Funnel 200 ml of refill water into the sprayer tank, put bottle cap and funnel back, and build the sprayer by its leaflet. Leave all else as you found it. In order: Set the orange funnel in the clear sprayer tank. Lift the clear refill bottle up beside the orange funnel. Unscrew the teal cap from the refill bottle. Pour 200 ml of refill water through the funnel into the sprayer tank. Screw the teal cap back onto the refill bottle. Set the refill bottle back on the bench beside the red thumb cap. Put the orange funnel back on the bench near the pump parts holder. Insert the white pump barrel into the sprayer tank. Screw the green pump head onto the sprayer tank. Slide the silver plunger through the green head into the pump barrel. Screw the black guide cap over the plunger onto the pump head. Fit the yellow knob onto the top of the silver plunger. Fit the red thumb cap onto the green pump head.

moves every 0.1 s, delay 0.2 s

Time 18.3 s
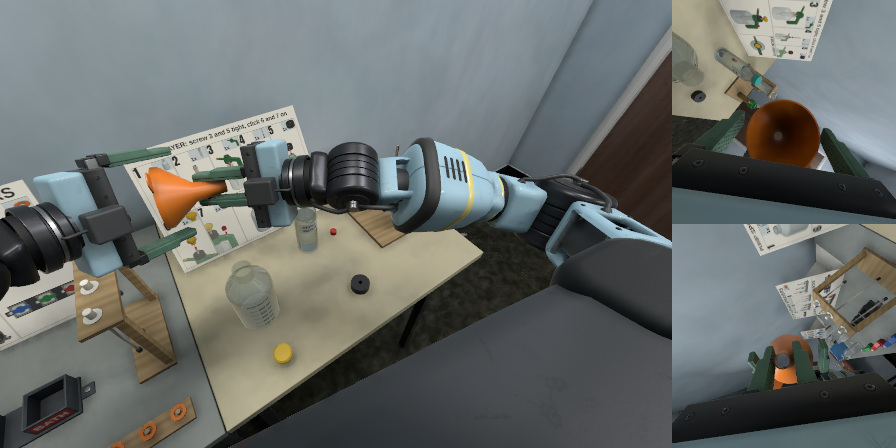C547 R452568329401515506511590459024e581575324 L447566326550531581489410542101e387594227 E476547

hold
L500500500500500500497
hold
L500500500500500500497
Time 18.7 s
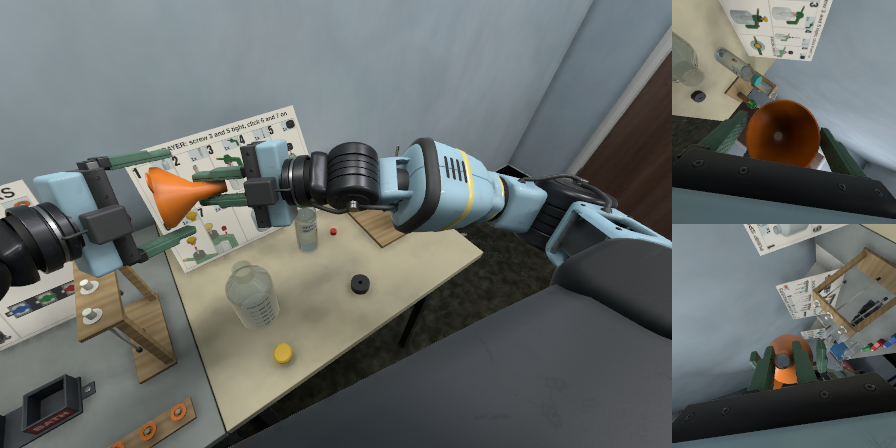C547 R452568329401515506511590459024e581575324 L447566326550531581489410542095e387594227 E476547

hold
L500500500500500500497
hold
L500500500500500500497
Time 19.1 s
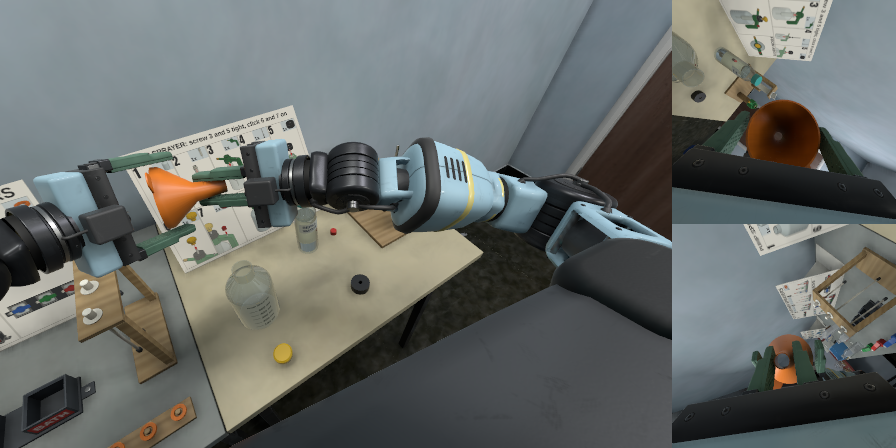C547 R452568329401515506511590459024e581575324 L447566326550531581489410542089e387594227 E476547

hold
L500500500500500500497
hold
L500500500500500500497
